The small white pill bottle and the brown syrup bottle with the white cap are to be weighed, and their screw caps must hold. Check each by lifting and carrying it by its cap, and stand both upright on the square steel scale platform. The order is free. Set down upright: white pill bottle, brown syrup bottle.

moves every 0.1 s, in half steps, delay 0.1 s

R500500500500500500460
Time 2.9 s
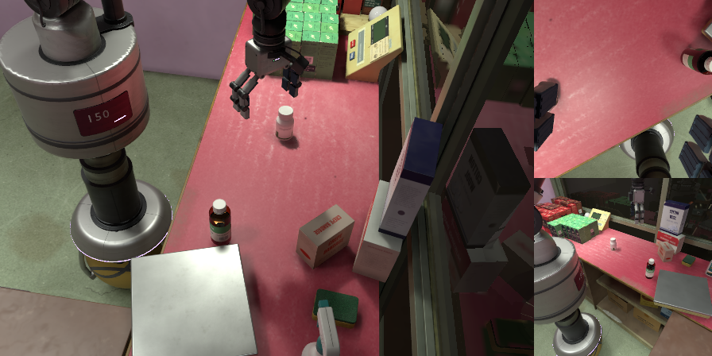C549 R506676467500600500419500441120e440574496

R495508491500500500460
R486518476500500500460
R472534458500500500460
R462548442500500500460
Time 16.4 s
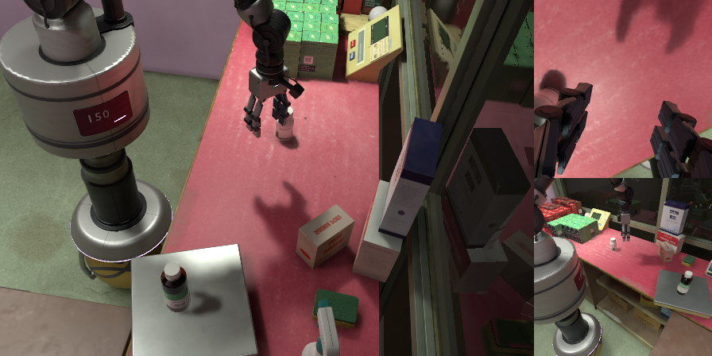C549 R509709490499600500419499441068e453585502

R544524609
R542526608
R543526603
R538524591
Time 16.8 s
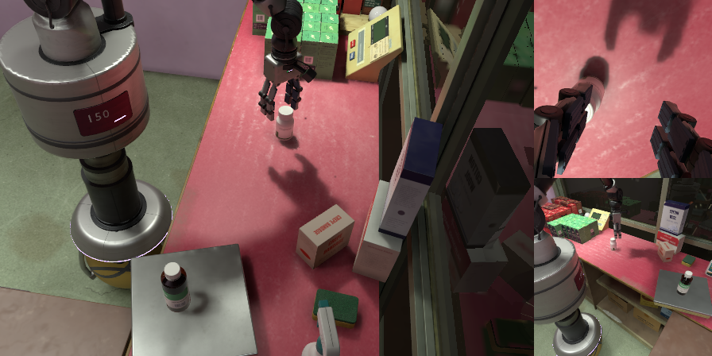C549 R518714511499600500419499441068e459591514

R530518575
R518510545
R506504518
hold
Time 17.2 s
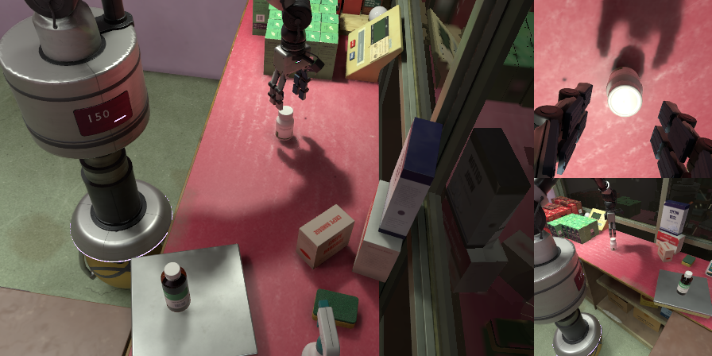C549 R523717524499600500419499441068e463597522

hold
hold
R498514499
R498530496
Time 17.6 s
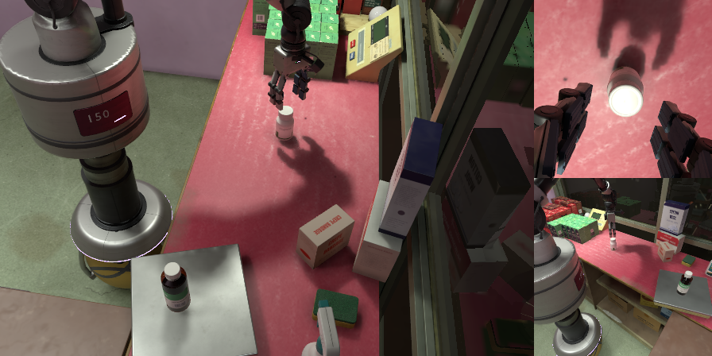C549 R523717524500600500419500441068e463597522

R498544496
R500546497
R497540500
R498530499
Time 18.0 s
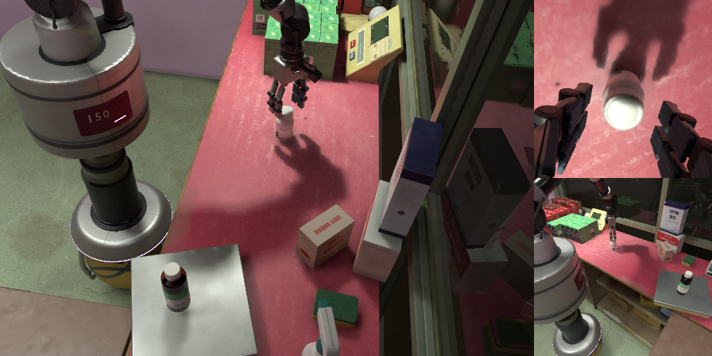C549 R523725523500600500419500441068e465602522

R500516500
hold
hold
R500500500500500500464
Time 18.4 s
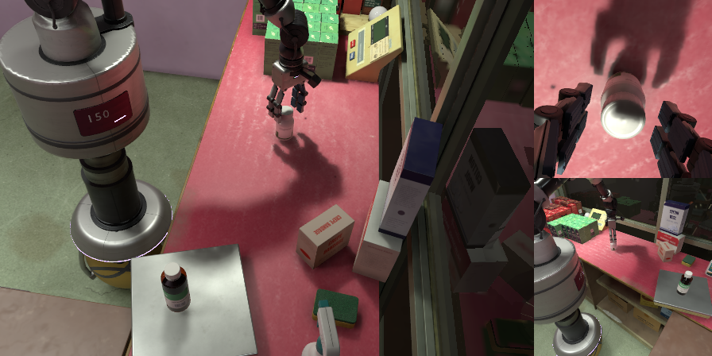C549 R523728523500600500419500441068e467604522

R500500500
hold
hold
hold
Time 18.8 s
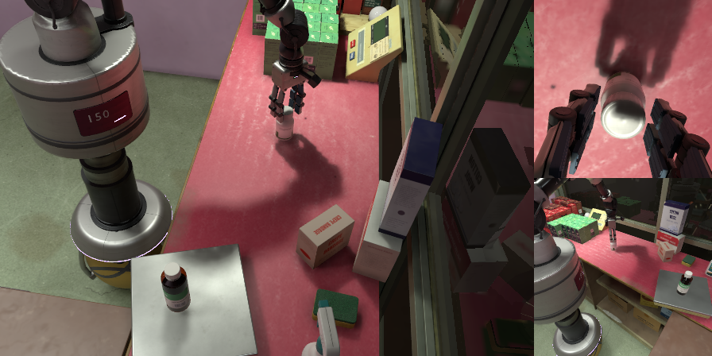C549 R523728523500600500419500441049e467604522

hold
hold
hold
R500498500
R500488500
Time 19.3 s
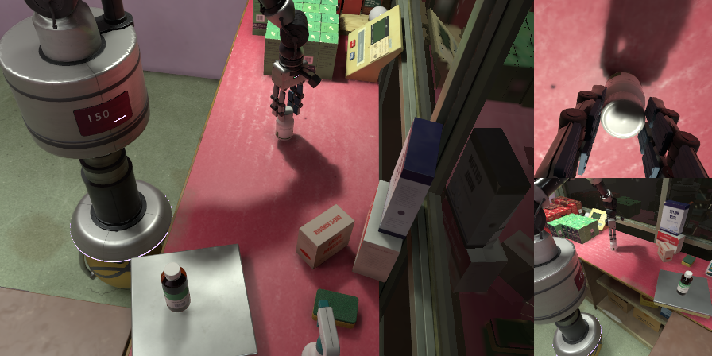C549 R523728523500600500419500441042e467604522

R500476500
R500464500
R500460500
R500470500
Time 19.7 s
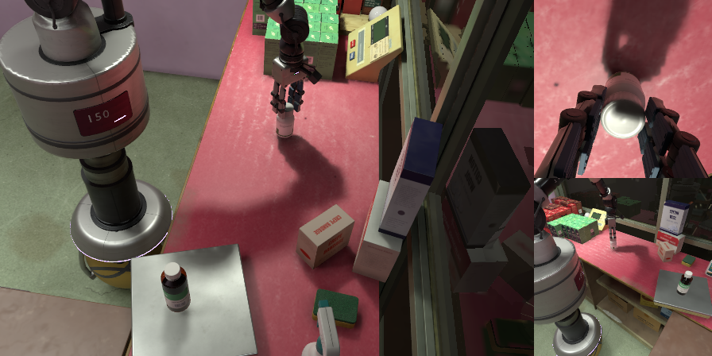C549 R523724523500600500419500441042e465602522

hold
hold
hold
R495496478
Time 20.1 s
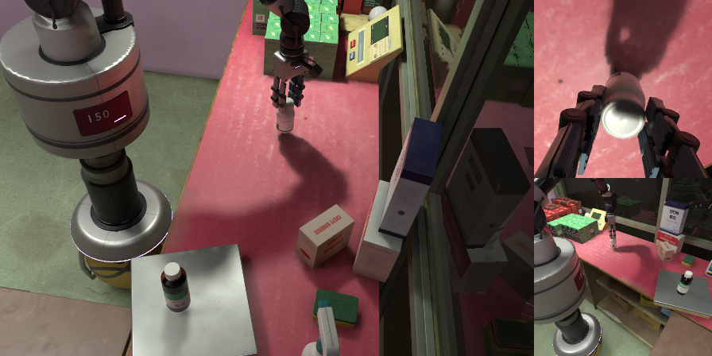C549 R523721523500600500419500441042e464599522

R484490452
R475484422
R468482406
R465480393
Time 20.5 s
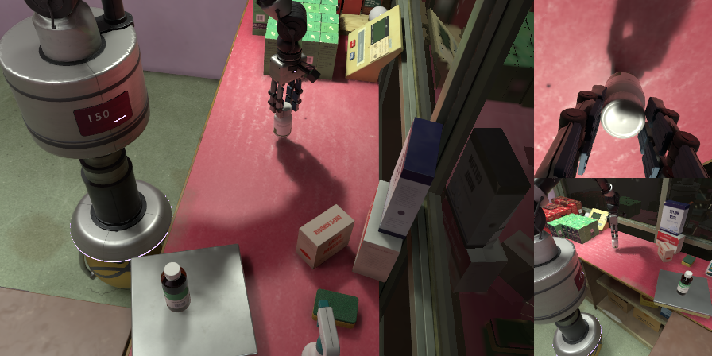C549 R520719515500600500419500441042e463596517

R463480389
R463480389
R463482389
R463484389
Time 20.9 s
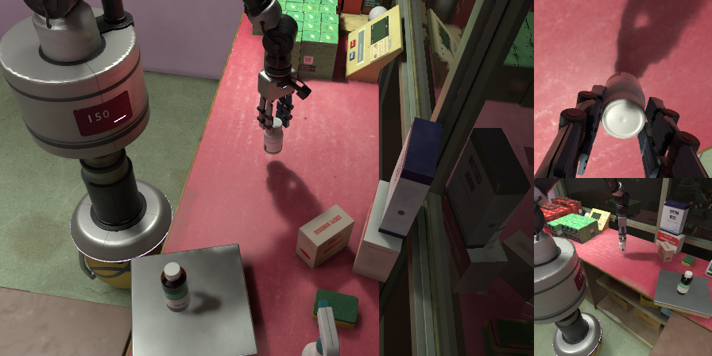C549 R513715493500600501419501441042e458591505

R464482387
R463484389
R463486389
R463486389
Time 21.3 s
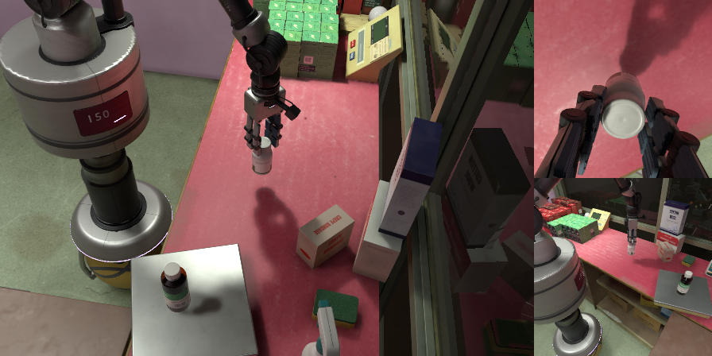C549 R505712471500600501419500441042e452589493

R464486387
R464488387
R463490389
R463492389
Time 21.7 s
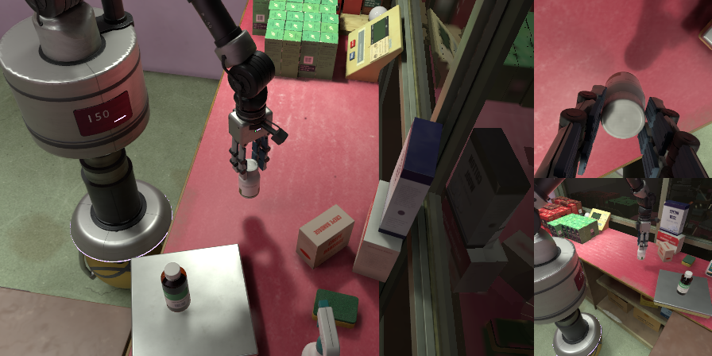C549 R497709449500600501419500441042e447589481

R464494387
R464496387
R463498386
R463502389
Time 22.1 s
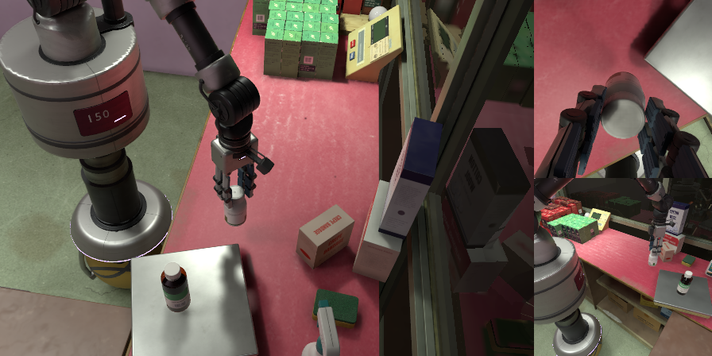C549 R489708427500600501419500441042e441594469

R464508390
R469518404
R474524420
R483526448
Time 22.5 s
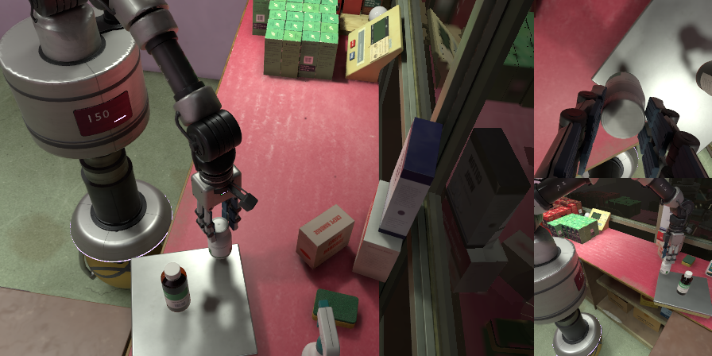C549 R482710405500600501419500441042e437603459

R491524470
R497520488
R499514494
hold
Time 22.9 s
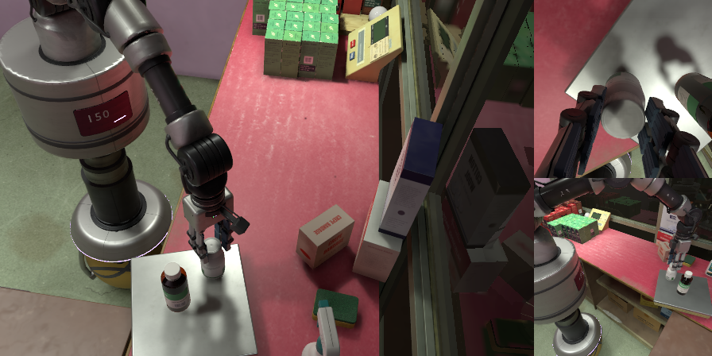C549 R479715398500600500419500441042e436610454

hold
hold
R500502500
R500504500
R500500500
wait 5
R500500500500500500517
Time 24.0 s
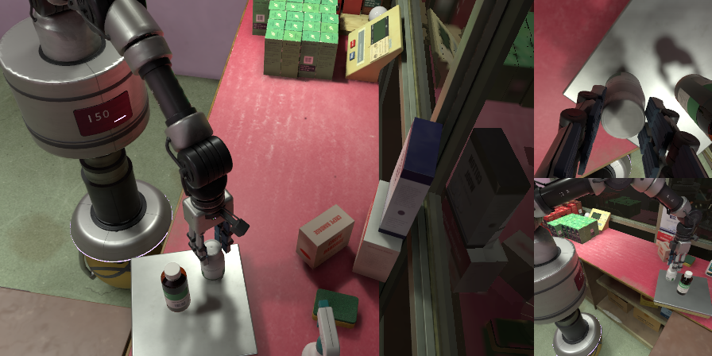C549 R479716397500600500419500441042e436610454

hold
hold
hold
hold
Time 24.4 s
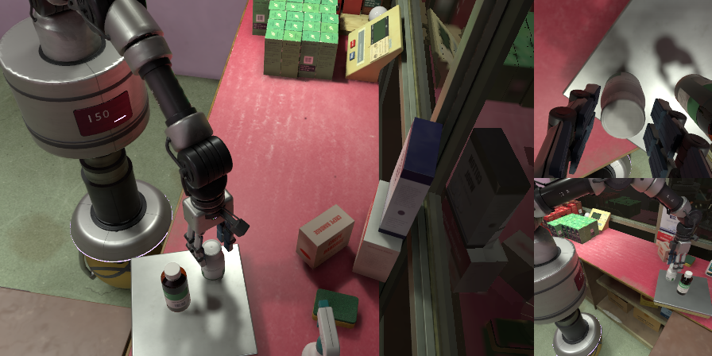C549 R479716397500600500419500441057e436610454

hold
R500500500500500500511
R500484500
R500464500
R500434500
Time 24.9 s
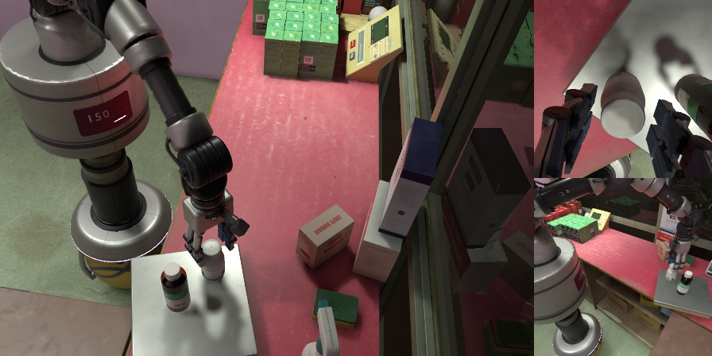C549 R479715397500600500419500441062e436610454

R498416503
R493400509
R485398519
R475410531
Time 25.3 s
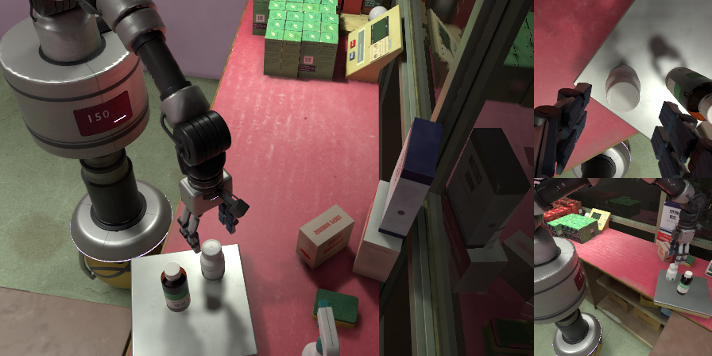C549 R479699398500600500419500441070e433600457

R466432542
R473460535
R486484517
hold
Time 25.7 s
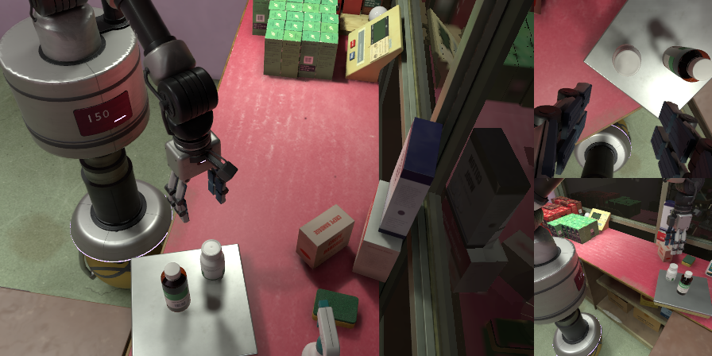C549 R473685405500600500419500441070e428586464

hold
hold
hold
hold
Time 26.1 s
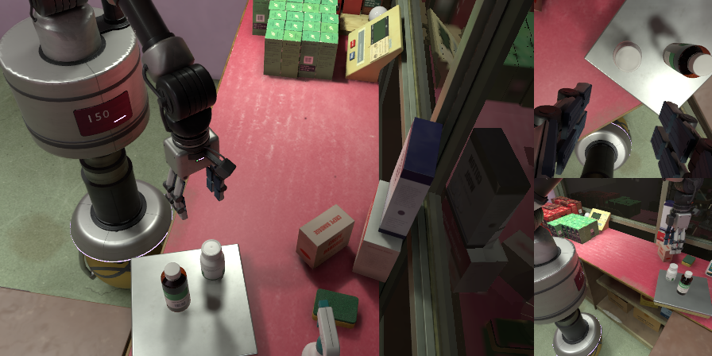C549 R473685405500600500419500441070e428586464

hold
hold
hold
hold
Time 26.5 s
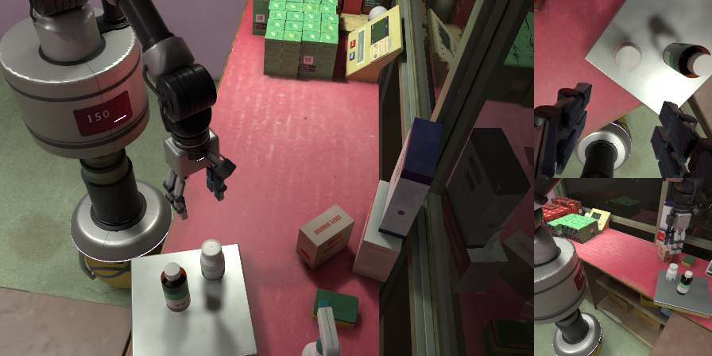C549 R473685405500600500419500441070e428586464

hold
hold
hold
hold
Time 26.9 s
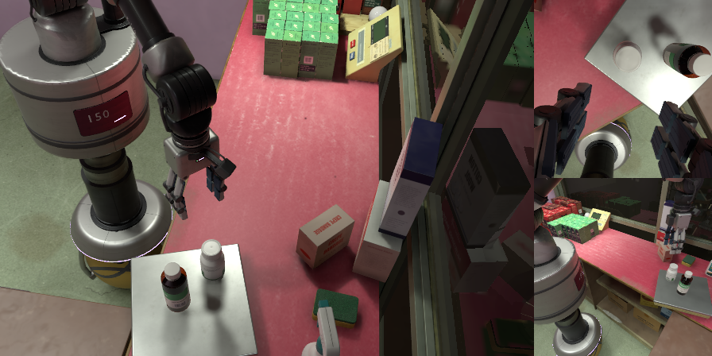C549 R473685405500600500419500441070e428586464

done
